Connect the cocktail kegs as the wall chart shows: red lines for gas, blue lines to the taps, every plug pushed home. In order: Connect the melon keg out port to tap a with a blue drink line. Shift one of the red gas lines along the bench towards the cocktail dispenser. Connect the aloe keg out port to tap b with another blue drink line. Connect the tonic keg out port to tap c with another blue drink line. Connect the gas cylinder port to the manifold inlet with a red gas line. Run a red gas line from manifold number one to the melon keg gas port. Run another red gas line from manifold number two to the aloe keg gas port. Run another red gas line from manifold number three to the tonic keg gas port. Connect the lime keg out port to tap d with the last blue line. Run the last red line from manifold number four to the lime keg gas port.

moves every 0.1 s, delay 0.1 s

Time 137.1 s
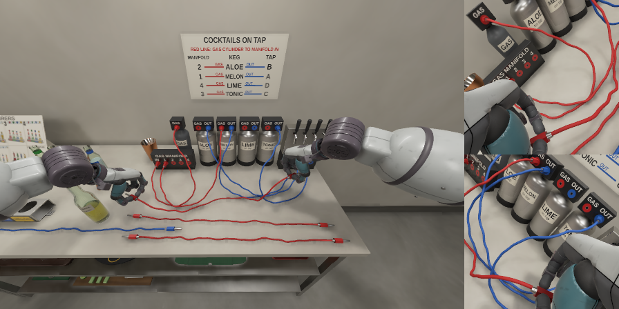C538 R548606359507600495461507592000t525542634i529571636m509555583e650558279 L401623344491599489465486407000t524458633i529429636m509445579e326551237 E500538

R438476517497482498500e459496557 L506486509499519501500t505481490i501518488m500499499
R438478517497482498500t502516492i499484490m500500499e455495555 L507488509499519501500
R438477518498482498500e452493552 L507489511499518501500
R438479518498482498500t503517491i500483489e448492549 L508492511499518501500
R438480518498482498500e445491546 L508493512499518502500
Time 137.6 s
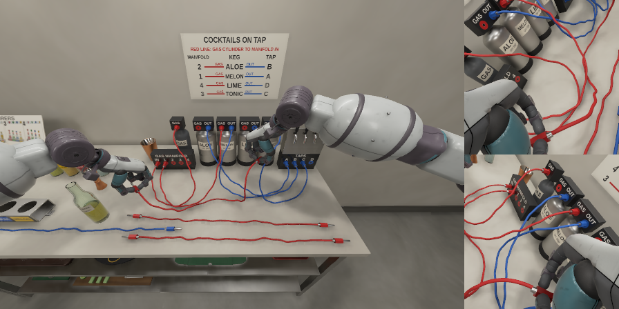C538 R519595367514599493436514576001t524542634i528571636m509555581e631555302 L404616348485598491439484423001t525458633i529429636m509444578e327552243 E500538

R438481519497482498500t503518491m500500499e442489542 L509494513499519502500
R438483520497482498500t503519490i503482488 L509496514499519502500
R439485522498482498500 L509498516499519501500
R441490523498481497500 L510502518499520501500
R446495525498480497500e436492525 L511505521499520502500e514507533
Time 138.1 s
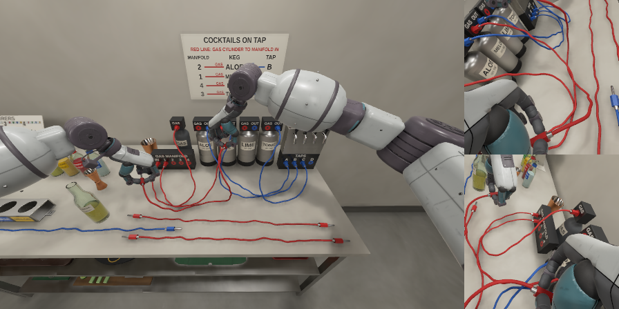C538 R487585377521598494416521550000t525542634i529570636m509555580e600551324 L409614355479598496417480448001t525458633i529429636m509444578e331556255 E500538

R451500526498481498500e438493520 L512508524499520502500e516507535
R459505527498482498500e442496515 L512513527499519502500e518510536
R465508527498483498500t503519490m500500499 L511518529499518502500e521513536
R472509525499485498500 L509524533500516502500e523514536
R479509522500487498500 L507528535500513502500e524515534
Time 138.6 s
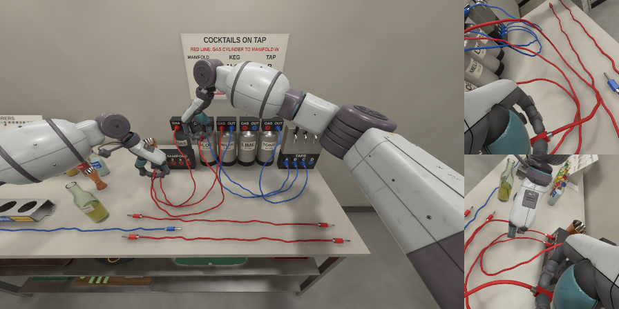C538 R463586390528596497406528518000t525542634i530570636m509555580e567548334 L414620368476597502405477481001t525458633i529429636m509444578e340561273 E500538

R487509518500490499500 L505530534500510501500e524515531
R493506515500493499500 L504528532500507501500t505481490e522513527
R497505513500496499500 L502524529501504501500
R498505511 L501521526501503501500
R499503509501499500500 L500516522
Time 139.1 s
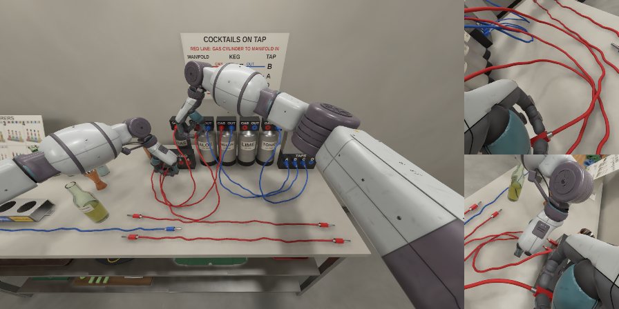C538 R456589399530595500405530501000t525542634i530570636m509555579e551547335 L417634386475597506403476497001t525458634i529430636m509444578e352568288 E500538

R499503508501499500500 L500513519
R500504507500499500500 L500509516
R500503507 L500506512
L500503507
L500501502500501500500
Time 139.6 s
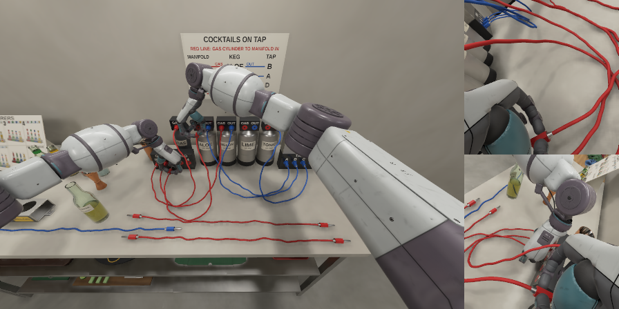C538 R456591404530595500405530500000t525542634i530570636m509555579e546548335 L416640396475597506403475499001t526458634i530430636m509444578e359571296 E500538

L500500500
hold
L500500500501500501500
R500500501t504520489i501481488 L500500501
R499497503502503500500 L500499504501498500500
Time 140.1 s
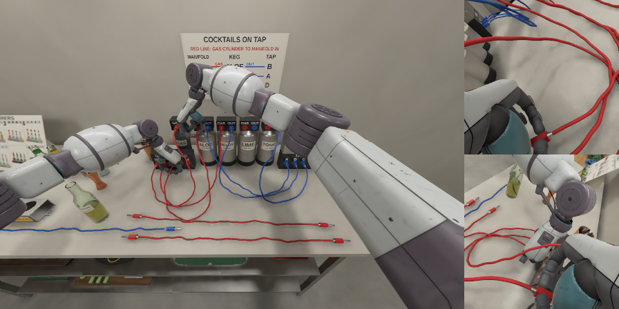C538 R455591404530595501405530500000t525542634i530570636m509555579e547548335 L416640396475597507403475499001t526458634i530430636m509444578e359571296 E500538

R497495504503507500500 L500499507502497500500
R498495504 L500499507
R499498504 L500500506
R500500506 L499500506
R500500507 L499500507
